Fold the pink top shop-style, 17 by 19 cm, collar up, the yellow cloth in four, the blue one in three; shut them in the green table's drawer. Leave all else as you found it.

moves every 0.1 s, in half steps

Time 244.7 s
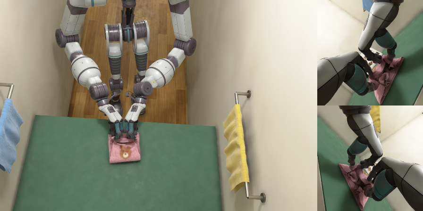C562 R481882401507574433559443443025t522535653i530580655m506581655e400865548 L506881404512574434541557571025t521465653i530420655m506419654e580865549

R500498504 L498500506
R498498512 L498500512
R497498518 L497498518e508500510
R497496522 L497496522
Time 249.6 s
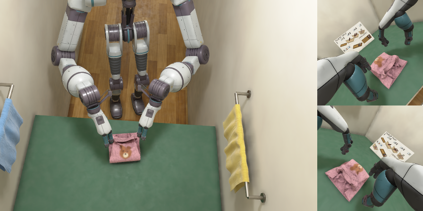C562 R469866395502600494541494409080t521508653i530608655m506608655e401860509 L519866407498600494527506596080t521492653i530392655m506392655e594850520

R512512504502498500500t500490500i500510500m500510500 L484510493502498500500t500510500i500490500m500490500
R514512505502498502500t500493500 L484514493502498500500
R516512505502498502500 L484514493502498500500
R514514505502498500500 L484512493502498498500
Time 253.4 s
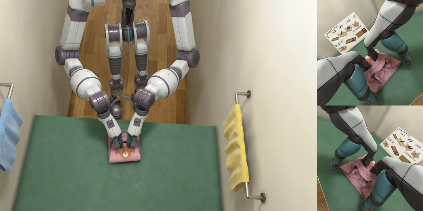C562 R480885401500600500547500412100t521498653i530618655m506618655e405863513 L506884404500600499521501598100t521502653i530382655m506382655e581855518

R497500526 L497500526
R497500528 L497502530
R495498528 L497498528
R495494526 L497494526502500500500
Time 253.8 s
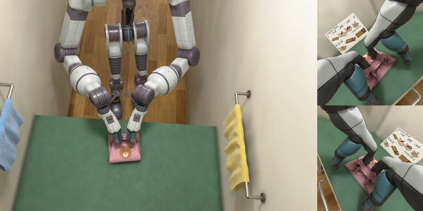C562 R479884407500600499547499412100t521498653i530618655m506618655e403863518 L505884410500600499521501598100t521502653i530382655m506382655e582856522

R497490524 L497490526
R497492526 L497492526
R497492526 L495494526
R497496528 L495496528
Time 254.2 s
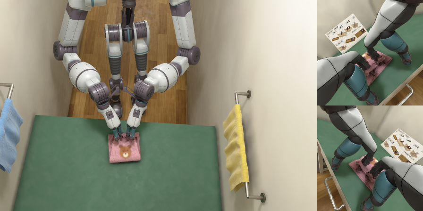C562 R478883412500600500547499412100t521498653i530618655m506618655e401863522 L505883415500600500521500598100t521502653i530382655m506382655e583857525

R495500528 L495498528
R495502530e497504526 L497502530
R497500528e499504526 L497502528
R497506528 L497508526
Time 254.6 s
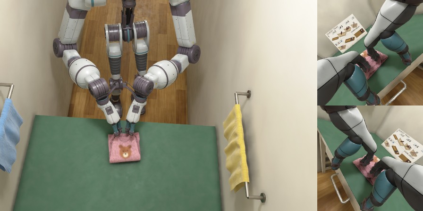C562 R477883419500600499547499412100t521498653i530618655m506618655e400864528 L504883422500600500521500598100t521502653i530382655m506382655e584859529

R497508524 L497510524
R497516524 L497516524e509502520
R497518522 L497516524
R497514524 L497512524
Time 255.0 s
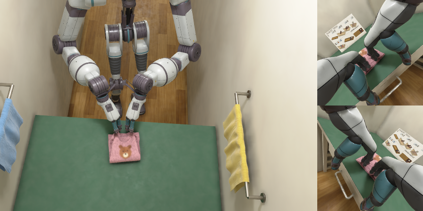C562 R476886424500600500547499412100t521498653i530618655m506618655e398863534 L503886427500600500521500598100t521502653i530382655m506382655e585859533

R497514526 L497514526
R497508524 L497508522
R497506520 L497506520
R497502514 L497504516
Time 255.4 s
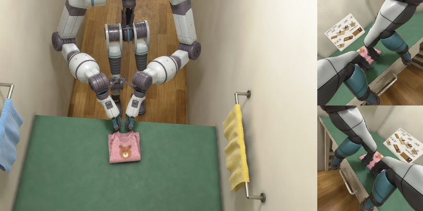C562 R476887429500600499547499412100t521498653i530618655m506618655e397863539 L502887432500600500521500598100t521502653i530382655m506382655e586860538

R498498512 L498498512
R500492508 L500492508
R500488506 L500488506
R500484506 L500484504
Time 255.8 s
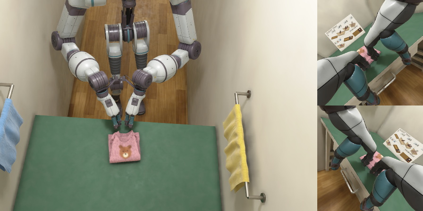C562 R476886431500600500547499412100t521498653i530618655m506618655e396863540 L502886434500600500521500598100t521502653i530382655m506382655e586861539

R500482506 L500482504
R498480504 L500480504
R498478502 L498478504
R500474500 L498474502
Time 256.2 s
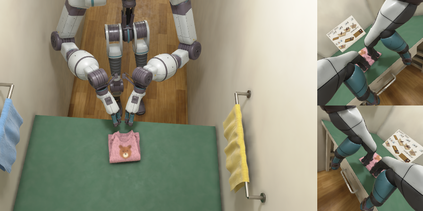C562 R475881432500600499547499412100t521498653i530618655m506618655e395863539 L502881435500600500521500598100t521502653i530382655m506382655e586860538

R500476500 L500476500
R500486500 L500484500
hold
hold
hold
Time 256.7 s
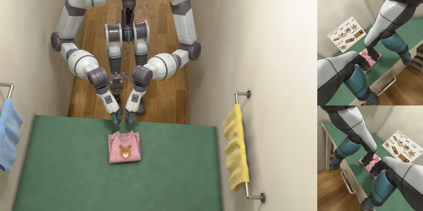C562 R475878432500600500547500412100t521498653i530618655m506618655e395863538 L502878435500600500521500598100t521502653i530382655m506382655e586860537

B497501498
B487505490
B474510480
B462515470
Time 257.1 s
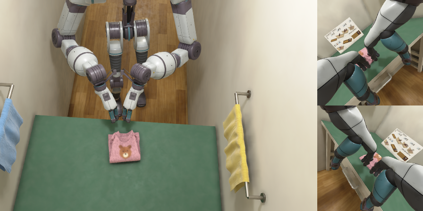C562 R471879439500600501543500410100t521498653i530618655m506618655e396863546 L498879441500600501525499597100t521502653i530382655m506382655e586860539

R502492512 B452519463
B446521458
B444522456
B446522457
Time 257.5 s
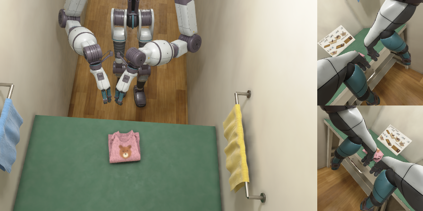C562 R462878465500600500533499406100t521498653i530618655m506618655e399863582 L489878465500600500536500593100t521502653i530382655m506382655e587860552

B451520461
B460516468
B471512477
B484507487
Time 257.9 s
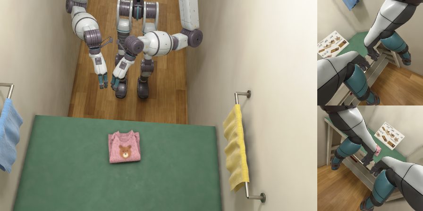C562 R456878490500600499523499403100t521498653i530618655m506618655e405863611 L483878486500600499545501589100t521502653i530382655m506382655e589860562

hold
hold
hold
hold
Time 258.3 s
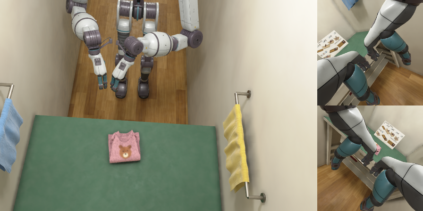C562 R456879488500600500523500403100t521498653i530618655m506618655e406863612 L482879485500600500546500589100t521502653i530382655m506382655e589860562

hold
hold
hold
hold
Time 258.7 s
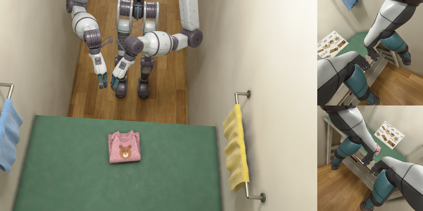C562 R456878489500600500523500403100t521498653i530618655m506618655e406863612 L483878486500600500546500589100t521502653i530382655m506382655e589860563

hold
L504500494500502500500
L513502479498506502500
L528502451496510504500
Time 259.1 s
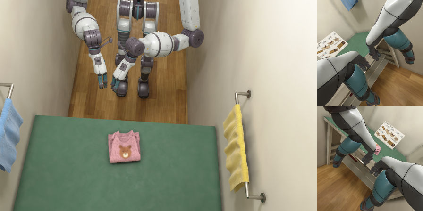C562 R456878489500600500523499403100t521498653i530618655m506618655e406863612 L484879483499600499548501587100t521502653i530382655m506382655e591859562

L543498424496514508500e541478480
L560490398492516512500e551470476
L579476379487516516500e563462473
L598456364481514517500e573454471
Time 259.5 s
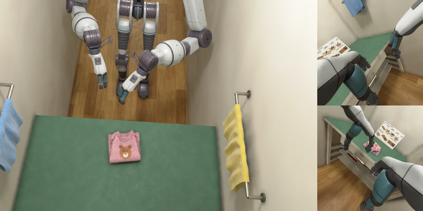C562 R456878489500600500523499403100t521498653i530618655m506618655e406863612 L498875459491599492558512581100t521502653i530382655m506382655e602853556

L610436356477510521500e575448473
L620418355471504523500e573446477
L624404363469500523500e567448483
L502498498498500500500
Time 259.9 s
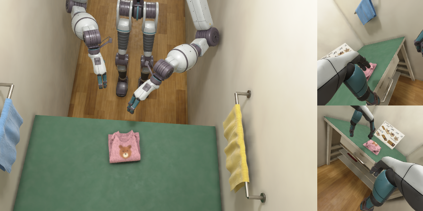C562 R456878489500600500523500403100t521498653i530618655m506618655e406863612 L510867443482597484559524577100t521502653i530382655m506382655e612846552

R504498500 L504498496
hold
L504502498
hold
hold
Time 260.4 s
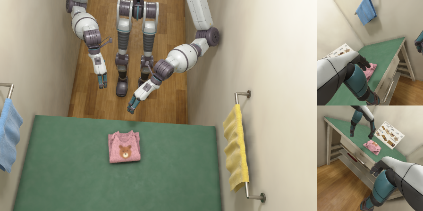C562 R456878489500600499523499403100t521498653i530618655m506618655e406863612 L510866443482597483559524577100t521502653i530382655m506382655e612846552

R502500498e470488493
Re441474484
Re429466481
Re431464479
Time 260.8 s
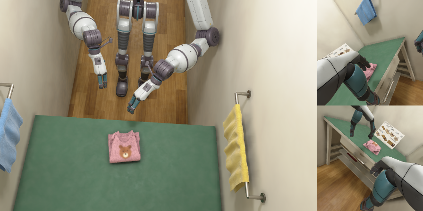C562 R456878489500600499523500403100t521498653i530618655m506618655e396858609 L510866442482597483559524577100t521502653i530382655m506382655e612846552

Re433464477
R502500502e437462477
Re439460476
R502502498 L504502498
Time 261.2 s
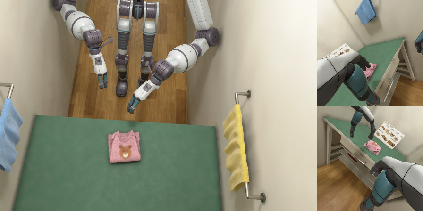C562 R456878489500600500523499403100t521498653i530618655m506618655e389854607 L509867442482597483559524577100t521502653i530382655m506382655e612846552

R502500500
hold
L502498500
hold
R500496498 L502500498e492506504
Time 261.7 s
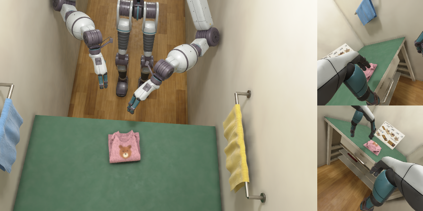C562 R457878489500600500523500403100t521498653i530618655m506618655e389854607 L510866442482597483559524577100t521502653i530382655m506382655e612846552

L502500498e484514509
R500498498 Le478518511
hold
hold
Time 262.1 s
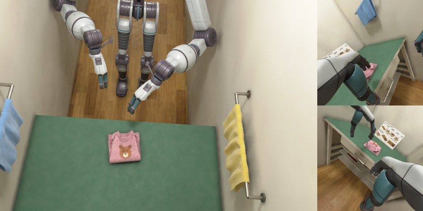C562 R457878489500600500523500403100t521498653i530618655m506618655e389854606 L510867442482597483559524577100t521502653i530382655m506382655e608848553

hold
hold
hold
R500498500e512506504
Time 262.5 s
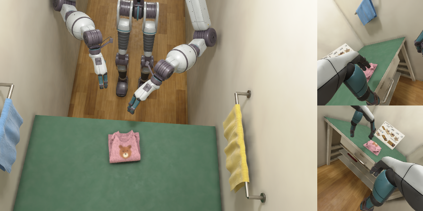C562 R457878489500600500523500403100t521498653i530618655m506618655e389854606 L510866442482597483559524577100t521502653i530382655m506382655e608848553

Re535520513
R500498498e553530518
Re559532518
Re563530519
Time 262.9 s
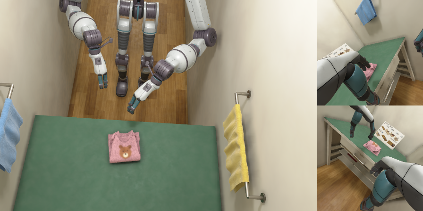C562 R456877489501600500523499403100t521498653i530618655m506618655e399860609 L510866442482597483559524577100t521502653i530382655m506382655e608848554

Re565528519
Re561526516
hold
R500500500
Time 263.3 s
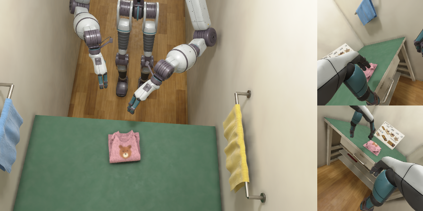C562 R457877489501600500523499403100t521498653i530618655m506618655e410864612 L510866442482597483559524577100t521502653i530382655m506382655e608848554

hold
hold
hold
hold
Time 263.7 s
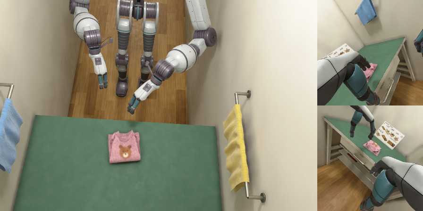C562 R456877489500600500523500403100t521498653i530618655m506618655e410864612 L510866442482597483559524577100t521502653i530382655m506382655e608848554

L500498500e490508504
Le471522513
L498498500e455534520
Le447534522
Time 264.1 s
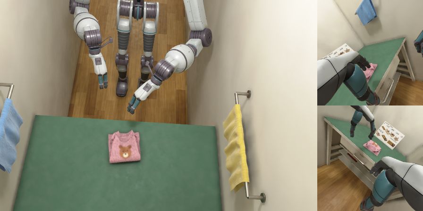C562 R457878489500600500523500403100t521498653i530618655m506618655e410864612 L510866442482597483559524577100t521502653i530382655m506382655e603852556

Le449530522
hold
hold
L502502500
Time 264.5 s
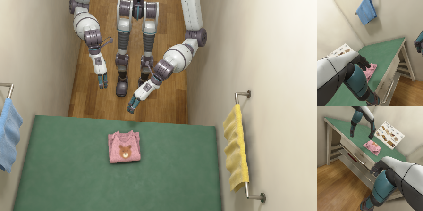C562 R456877489500600500523500403100t521498653i530618655m506618655e410864612 L510866442482597483559524577100t521502653i530382655m506382655e596856559

hold
hold
hold
R502506494492500498500t500504500i500497500m500497500
R505510486484500495500t500507500i500494500m500493500
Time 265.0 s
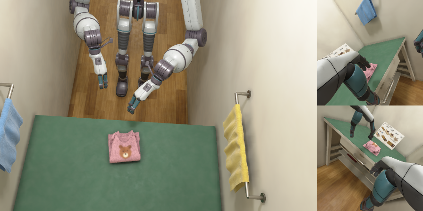C562 R457878488501600497523497403099t521498653i530617655m506618655e410864613 L510866442482597483559524577100t521502653i530382655m506382655e596856559

R507514482480498495500t500510500i500491500m500490500
R507514480478498495500t500511500i500490500m500489500
R509518480478498495500t500511500i500489500m500489500
R509520478478498495500t500511500i500489500m500489500
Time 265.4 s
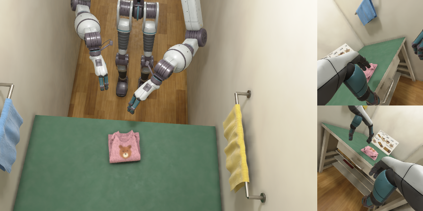C562 R459881483505598483524482405073t521511653i530605655m506605655e412864620 L510866442482597483559524577100t521502653i530382655m506382655e596856559

R511522476476498493500t500510500i500489500m500489500
R513526475472498493500t500509500i500489500m500489500
R515526473470498493500t500509500i500489500m500489500
R515528473470496493500t500509500i500495500m500495500
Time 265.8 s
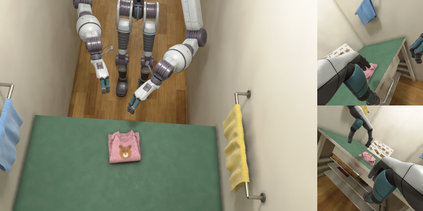C562 R462886477510593464524463410048t521523653i530591655m506591655e415864626 L510866442482597483559524577100t521502653i530382655m506382655e596856559

R517530471468496491500t500503500i500495500m500496500
R517534469468496491500t500504499i500495499m500497499
R519536467468496491500t500499500i500498500m500498500
R519536465468494489500t500503500
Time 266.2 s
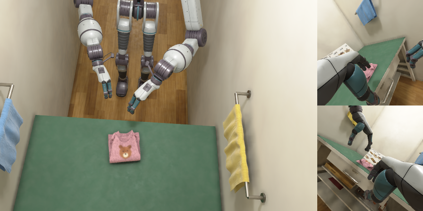C562 R466892469517582445524442422037t522528653i530585654m506586654e415864627 L510866442482597483559524577100t521502653i530382655m506382655e596856559

R521538467469490487500t500505499i500496499m500498499
R521536467469490487500t500501500i499500500m500499500
R521536467470490489500t500500501i500501500m500501500
R523536467472490489500t500499501m500501501
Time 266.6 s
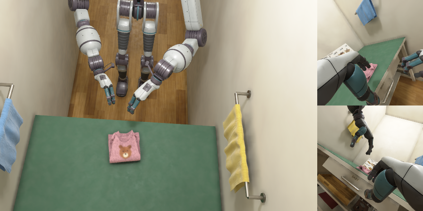C562 R471899461528565429523424439035t521530653i530585654m506586654e408863618 L510866442482597483559524577100t521502653i530382655m506382655e596856559

R521534469474492489500
R521534471476492489500
R521532473478492491500
R521528473480492491500
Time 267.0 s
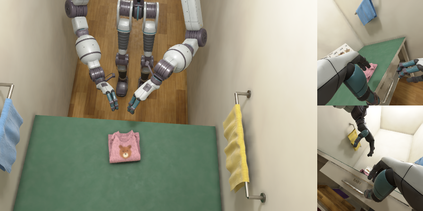C562 R475905455536550421520414454036t521530654i530586654m506586655e407863604 L510866442482597483559524577100t521502653i530382655m506382655e596856559

R521528475480492491500
R521526477482494493500
R521526479484494493500
R517522481486494493500
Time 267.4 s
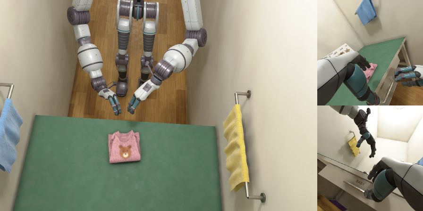C562 R481911449544534417516406470036t521530654i530586654m506586655e413864591 L510866442482597483559524577100t521502653i530382655m506382655e596856559

R510514488492496496500
hold
hold
hold
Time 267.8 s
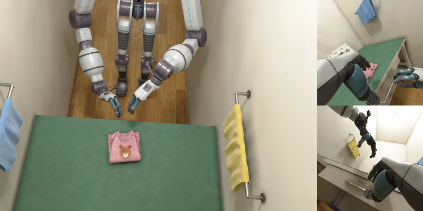C562 R482913447546530416514405473036t521530654i530586654m506586655e415865586 L510866442482597483559524577100t521502653i530382655m506382655e596856559

R500500500
hold
R500502500
R500502500
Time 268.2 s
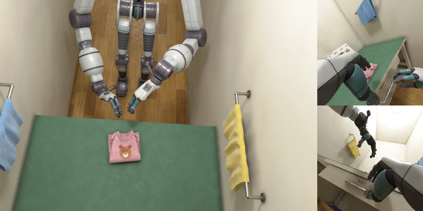C562 R482913447546531417514405473036t521530654i530586654m506586655e415865587 L510866442482597483559524577100t521502653i530382655m506382655e596856559

R500502500
hold
hold
R508506488
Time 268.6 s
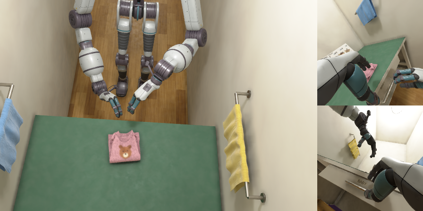C562 R482913447546531417515405473036t521530654i530586654m506586655e415865586 L510866442482597483559524577100t521502653i530382655m506382655e596856559

R515510479
R517510473
R515512473
R515512473
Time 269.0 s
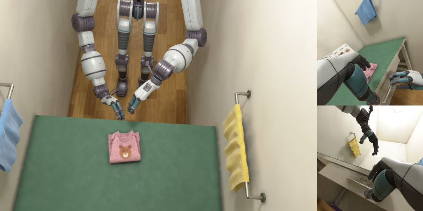C562 R485916442546530417514405473036t521530654i530586654m506586655e420865580 L510866442482597483559524577100t521502653i530382655m506382655e596856559

R517512473
R517510475
R517510477
R509508484
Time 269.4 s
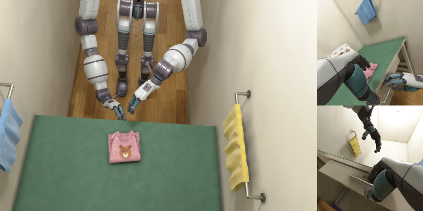C562 R489918436546530416514405473036t521530654i530586654m506586655e426864573 L510866442482597483559524577100t521502653i530382655m506382655e596856559

hold
hold
hold
hold
Rt500503500i500499500m500498500
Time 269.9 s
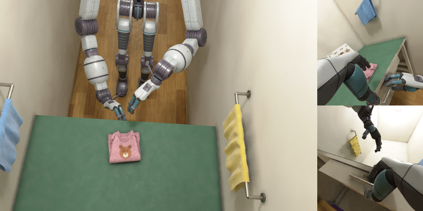C562 R489918436546531417514405473036t521530654i530586654m506586655e426864572 L510866442482597483559524577100t521502653i530382655m506382655e596856559

Rt500506500i500496500m500494500
Rt500506500
Rt500505500i500495500m500494500
Rt500505500i500495500m500494500
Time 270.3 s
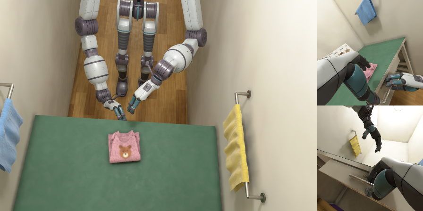C562 R489918436546531417514405473025t522536654i530582654m506580655e426864572 L510866442482597483559524577100t521502653i530382655m506382655e596856559

Rt500505500i500495500m500494500
Rt500505500i500495500m500494500
Rt500505500i500495500m500494500
Rt500505500i500495500m500494500
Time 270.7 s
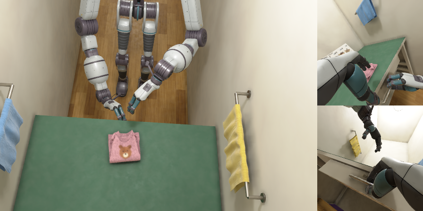C562 R489918436546531417514405473014t522541654i530577655m506574655e426864572 L510866442482597483559524577100t521502653i530382655m506382655e596856559

Rt500505500i500495500m500494500
Rt499505500i500495500m500494500
Rt500502499i500499499m500499499
Rt501510496i500494497m500498498
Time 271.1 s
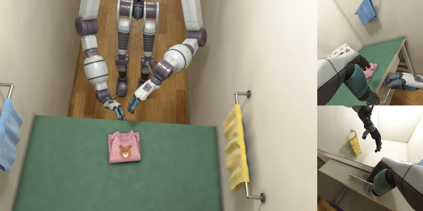C562 R489918436546531417514405473004t521545654i530573655m506566655e426864572 L510866442482597483559524577100t521502653i530382655m506382655e596856559

Rt502520492i499488495m500496496
Rt503525490i499484494m500493496
hold
R500496502i500484494m501497499
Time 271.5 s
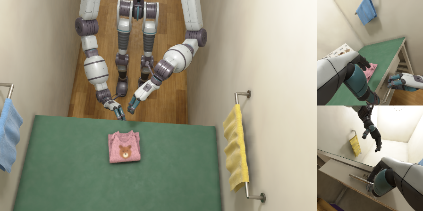C562 R489919436546531417514405473000t522548652i530572654m506562652e427864572 L510866442482597483559524577100t521502653i530382655m506382655e596856559

hold
hold
Rt502523491
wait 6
R501496514
R501496524
